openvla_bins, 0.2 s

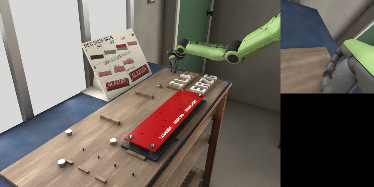R 200 -135 1530, -2 89 46, -20 -45 87, 6, tips 17 31 107, 18 61 108, 7 43 74, -10 40 66. Base. Camera 579, 1 -89 -45

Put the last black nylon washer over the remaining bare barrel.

128 127 127 128 128 128 0 128 129 126 129 126 126 128 128 126 128 128 126 128 128 128
